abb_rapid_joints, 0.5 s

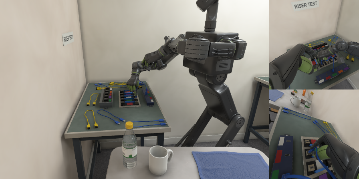R joints 12 47 -19 109 68 -61 -17, 429 -216 58, -3 16 -99, 73 68 9, 0, tips 10 40 123, 21 54 127, 7 45 63, -10 43 56, -22 42 50. L joints 96 18 -92 124 -133 62 -70, 366 -130 277, -8 -50 -86, -94 31 -10, 28, tips 15 -25 124, 23 -68 125, 7 -69 126, -10 -41 66, -21 -39 59. Torso joints 456. Base. Camera 862 927 553, -33 -88 -35, -94 35 -1
T_ROB_R: MoveAbsJ [11.5,47.4,-19.4,109.1,68.2,-61.1,-16.6], vmax, fine, tool0;
T_ROB_R: g_MoveTo 0.0;
T_ROB_R: Set_thumb [10.1,39.7,123.4];
T_ROB_R: Set_index [20.9,54.3,126.5];
T_ROB_R: Set_middle [6.7,44.8,62.9];
T_ROB_R: Set_ring [-10.1,43.1,55.6];
T_ROB_R: Set_little [-22.0,41.9,50.4];
T_ROB_L: MoveAbsJ [95.7,18.3,-92.2,124.3,-132.8,62.4,-70.3], vmax, fine, tool0;
T_ROB_L: g_MoveTo 28.3;
T_ROB_L: Set_thumb [15.1,-24.8,124.0];
T_ROB_L: Set_index [23.4,-67.7,124.8];
T_ROB_L: Set_middle [6.6,-68.6,125.5];
T_ROB_L: Set_ring [-10.1,-40.5,65.7];
T_ROB_L: Set_little [-21.0,-38.7,59.4];
Set_torso [456.5];
Set_base [0.0,0.0,0.0];

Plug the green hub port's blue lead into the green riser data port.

T_ROB_R: MoveAbsJ [11.2,47.2,-19.7,108.7,68.0,-60.8,-17.0], vmax, fine, tool0;
T_ROB_R: Set_thumb [16.0,53.3,118.7];
T_ROB_R: Set_index [19.6,37.4,119.5];
T_ROB_R: Set_middle [6.7,44.9,62.9];
T_ROB_R: Set_ring [-10.2,43.3,55.5];
T_ROB_R: Set_little [-21.6,41.9,50.3];
T_ROB_L: MoveAbsJ [95.7,18.3,-92.2,124.2,-132.8,62.3,-70.3], vmax, fine, tool0;
T_ROB_L: g_MoveTo 28.5;
T_ROB_L: Set_thumb [14.7,-24.0,123.8];
T_ROB_L: Set_index [23.4,-67.8,124.8];
T_ROB_L: Set_middle [6.6,-68.6,125.6];
T_ROB_L: Set_ring [-10.2,-40.6,65.9];
T_ROB_L: Set_little [-20.7,-38.7,59.3];
Set_base [0.1,-0.1,0.0];
